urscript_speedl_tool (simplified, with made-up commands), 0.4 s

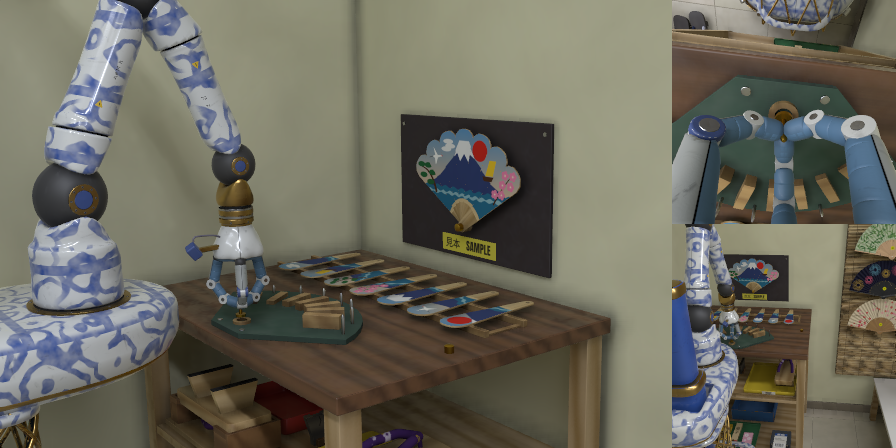R -179 436 1506, 0 100 -1, -20 1 98, 1, tips 0 -9 132, 8 4 132, -6 4 132. Base. Camera 473, -1 19 98, 100 3 0

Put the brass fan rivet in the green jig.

speedl(in_tool([-0.007, 0.006, 0.020, 0.00, 0.00, 0.00]), a=5)
rq_move(255)
set_thumb([0.000, 0.000, 0.000])
set_index([0.000, 0.000, 0.000])
set_middle([0.000, 0.000, 0.000])
set_base([0.000, 0.000, 0.000])
